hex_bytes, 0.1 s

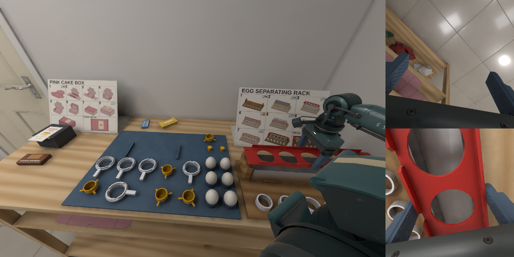R 424 387 367, 0 100 0, 7 0 100, 90. L -553 302 -84, 0 100 0, -86 0 -51, 110. Base. Head -31 35. Camera 509, 0 58 81, 100 0 0

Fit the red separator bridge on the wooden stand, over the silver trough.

8008008268008008004B5800800800800800800000800800800800800
